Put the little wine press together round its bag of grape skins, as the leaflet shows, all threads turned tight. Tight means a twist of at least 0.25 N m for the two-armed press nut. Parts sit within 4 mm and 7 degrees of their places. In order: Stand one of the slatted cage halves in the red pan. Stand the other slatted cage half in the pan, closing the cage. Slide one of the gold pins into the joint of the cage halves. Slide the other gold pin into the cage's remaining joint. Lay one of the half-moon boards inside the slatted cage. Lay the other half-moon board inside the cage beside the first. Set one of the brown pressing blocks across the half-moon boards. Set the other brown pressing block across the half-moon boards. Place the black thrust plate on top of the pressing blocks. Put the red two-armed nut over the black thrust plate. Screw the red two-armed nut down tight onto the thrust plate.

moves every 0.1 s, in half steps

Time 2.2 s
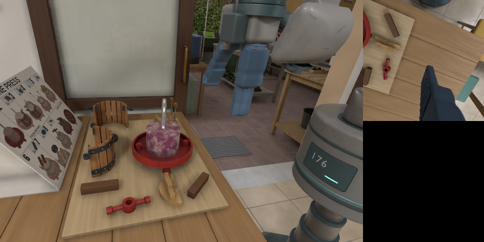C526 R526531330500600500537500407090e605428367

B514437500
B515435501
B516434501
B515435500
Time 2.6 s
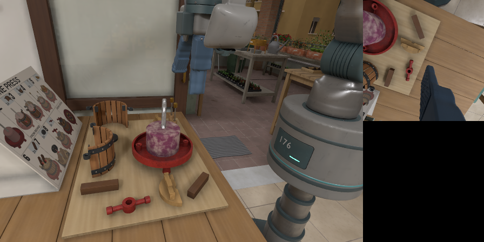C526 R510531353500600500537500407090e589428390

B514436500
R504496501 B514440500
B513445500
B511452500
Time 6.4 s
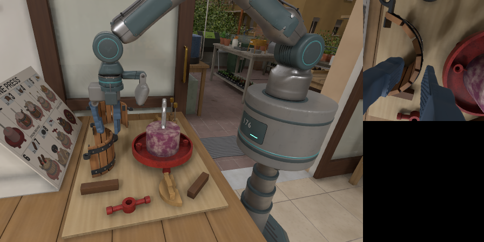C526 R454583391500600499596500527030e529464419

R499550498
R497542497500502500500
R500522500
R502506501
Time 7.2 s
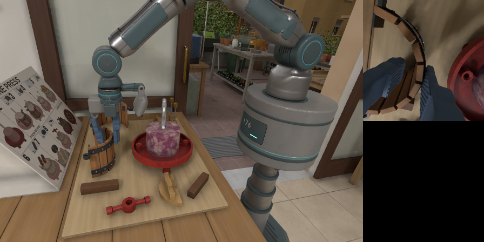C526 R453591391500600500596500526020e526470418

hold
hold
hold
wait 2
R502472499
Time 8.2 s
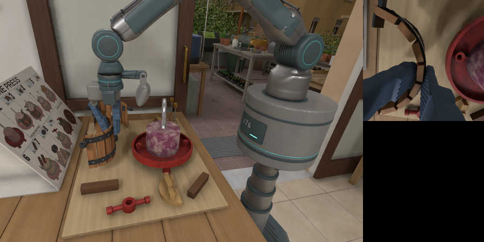C526 R456578386500600500599500514011e531462416

R543436417500560500500
R554438416498570500500
R565436426498576500500
R573432454500580500500
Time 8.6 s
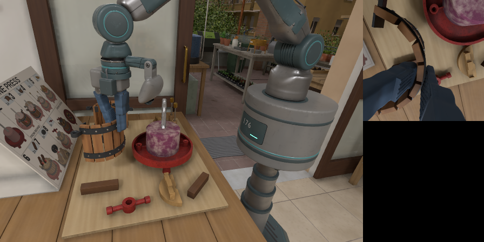C526 R467565368500600500593500463011e540454409

R580432483500580500500
R586438519498578501500
R587446547500574500500
R583468557499566499500
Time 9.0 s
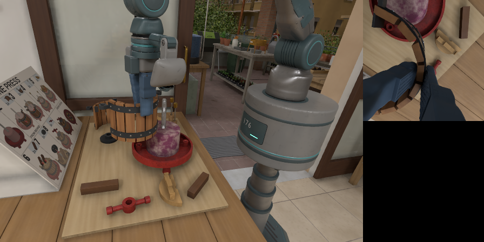C526 R485552370499600500557501418011e555438414

R570498554498556499500
R553536542501542498500
R537566530503528499500
R522592518503516499500
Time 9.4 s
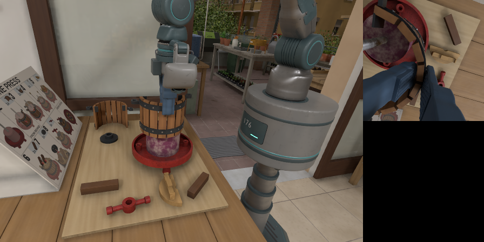C526 R497559379500600500528500404011e560434417

R510600509500506500500
R503584503
R503556503
R504524501
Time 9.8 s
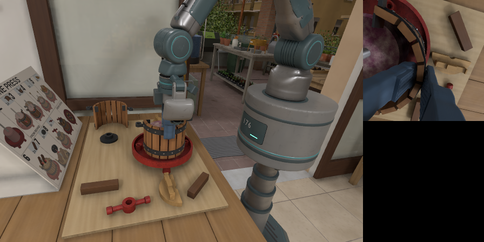C526 R498577380500600500525500403011e552441413

hold
R501496502
hold
hold
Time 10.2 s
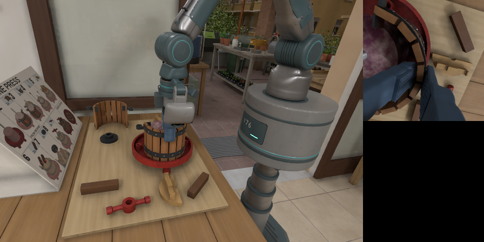C526 R498579380500600500525500403011e551442412

hold
hold
R500494502
hold
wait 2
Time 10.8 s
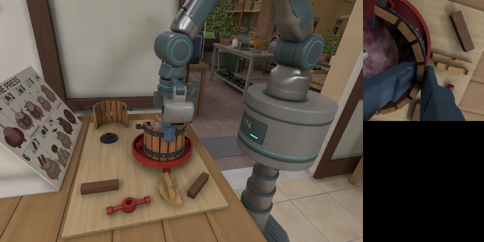C526 R498578380500600500525500403011e551442413

R501506504500502500500
R500514506
R500510508500502500500
R500502508
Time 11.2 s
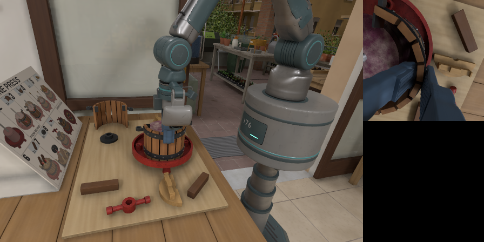C526 R498581381500600500524500403011e550443412

R499498512
R498496518
R497496522
R497498522
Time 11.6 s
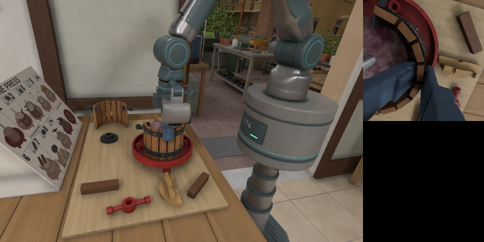C526 R497581385500600499524500403011e549442414

R498498516
R500498510
hold
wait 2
R502498500500500500510
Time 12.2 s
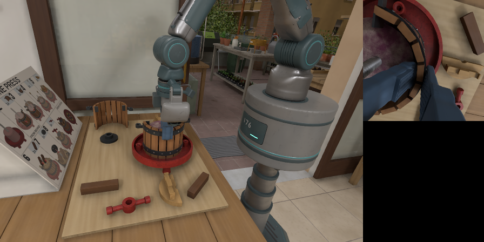C526 R496581386500600500524500403011e549442415

R501498502500500500509
hold
hold
hold
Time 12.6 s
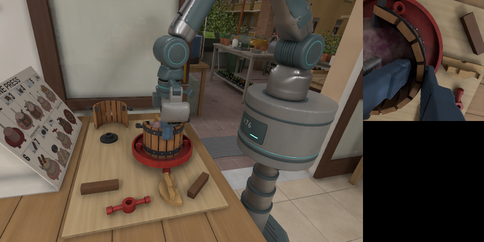C526 R496581386500600500524500403020e549442415

hold
R502498500
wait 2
R502478500
R502456499
R502438499
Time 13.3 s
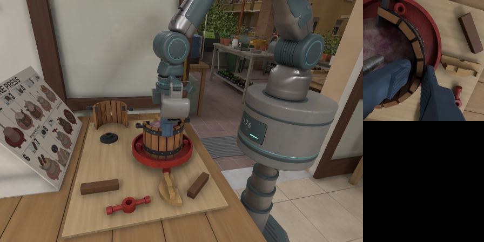C526 R496577386500600500524500403020e551440416

R502430500
R499426504500502500500
R496424507500506500509
R486422517500516500500
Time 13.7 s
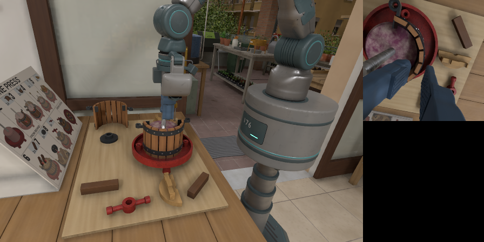C526 R496561386499600499522500402020e558433420

R473426529500530500500
R455442549500548498500
R439462564500562498500
R427490577500576500500
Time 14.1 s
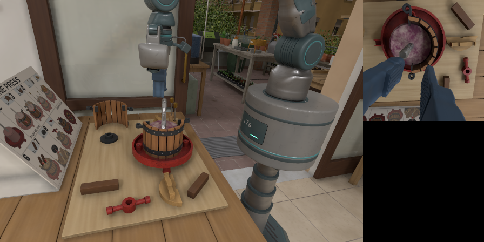C526 R487549396500600499489499401029e559431427

R421508584500584500500
R418520587500586500500
R419526586501584502500
R421530586501584502500
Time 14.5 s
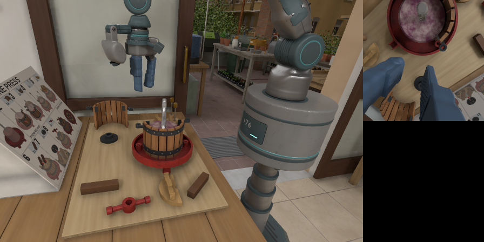C526 R469553414500600499432499427029e547438434

R421532583501584501500
R420536582502584501500
R423540581502582501500
R423542581502582501500
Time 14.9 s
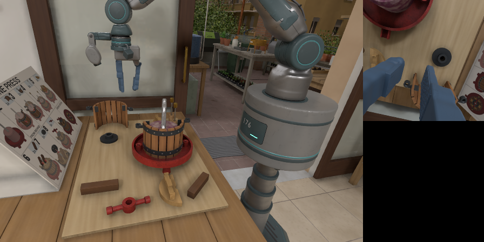C526 R451561432501600498402500482029e533450441

R425544580502582502500
R424546578502580502500
R424548577502580502500
R426550576502578501500
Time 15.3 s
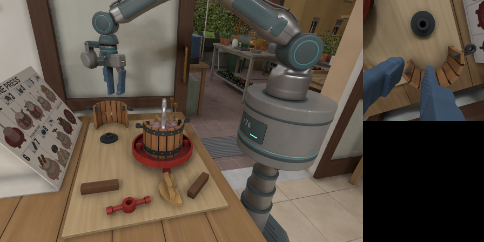C526 R434571449501600498409501542029e521469450

R431550570503572501500
R445538555502558503500
R463526537503540503500
R484510518501520501500
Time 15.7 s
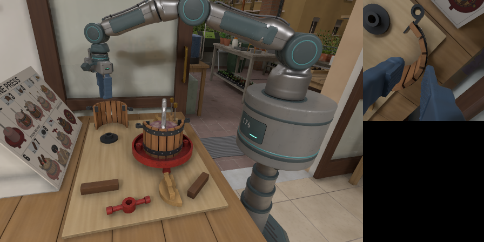C526 R421580462500600499436501577029e513490456

R497502503502506501500
hold
hold
hold
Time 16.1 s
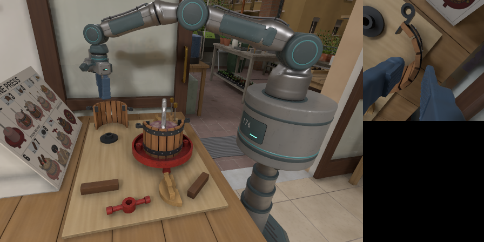C526 R420580463500600500438500579029e513492456

hold
R505498496
R508498496
hold
hold
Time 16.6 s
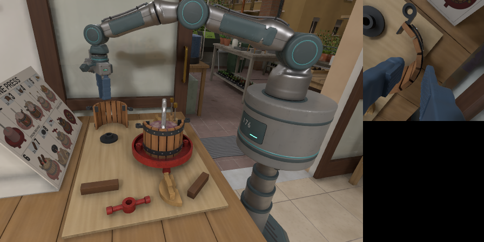C526 R421581462500600500438500579029e513491456

hold
R504518498
R505538496
R506546495499500502500
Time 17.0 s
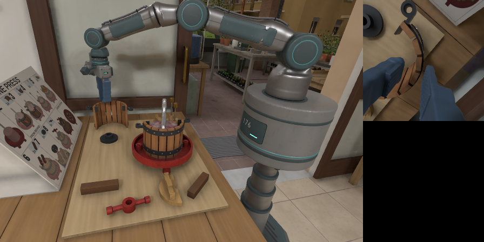C526 R421585462500600500438500579029e512494456

R506536495
R505520496
R504506498502500501500
hold
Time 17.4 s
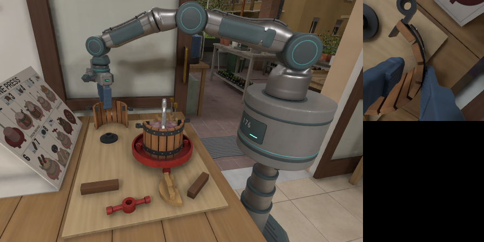C526 R421591462499600499438500579029e512495456

R504494498500500500477
hold
hold
hold
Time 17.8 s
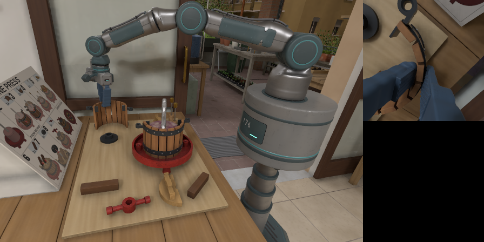C526 R421591461499600499438500579011e512496456

hold
hold
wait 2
R507470498
R515440497
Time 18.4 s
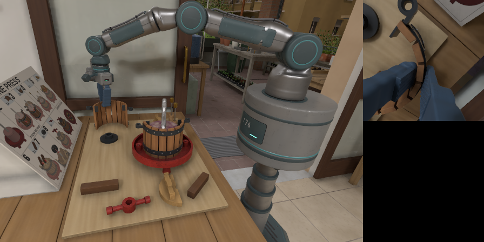C526 R421589461499600500438500579011e512494456

R537422491
R565422485500502500500
R590432476
R606442468
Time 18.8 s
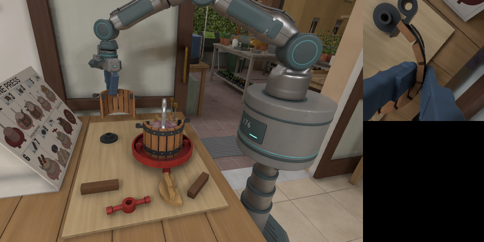C526 R433574459498600500439499579011e521469454

R614458456
R614468446500502497500
R610482435
R605492424
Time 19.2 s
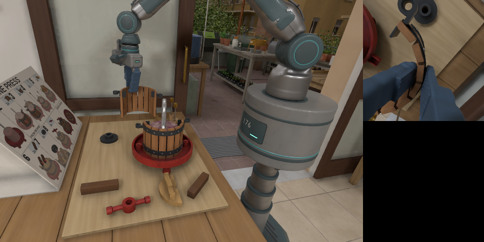C526 R457568448498600500440499580011e536447449

R596506415
R588516409500502497500
R575524414
R559530427
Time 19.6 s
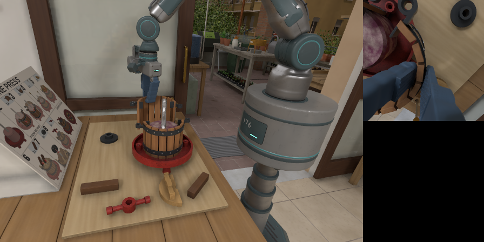C526 R476571429498600500441499580011e544440439

R535534456
R516534482
R505522496
hold
